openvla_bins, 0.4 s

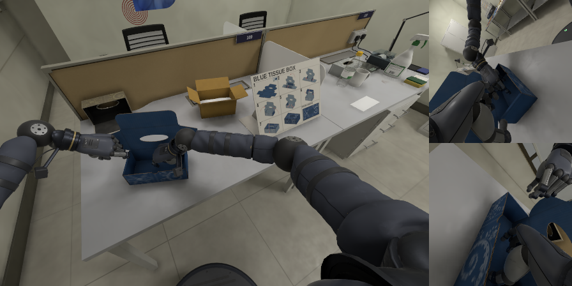R -196 95 713, 0 50 87, -100 -3 1, 48, tips 11 4 124, 14 90 126, 7 44 73, -10 40 65, -21 39 58. L -349 55 623, 9 37 92, -100 6 7, 29, tips 16 -17 107, 16 -77 108, 7 -43 74, -10 -41 64, -21 -40 58. Base. Head -12 48. Camera 607, 0 -67 -74

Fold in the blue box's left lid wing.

128 128 128 128 128 128 138 128 128 128 128 128 128 128 128 128 128 128 128 128 128 128 115 118 122 172 156 136 76 128 128 128 128 128 128 128 128 128 128 128 129 128 128 129 128 128 128 128 128
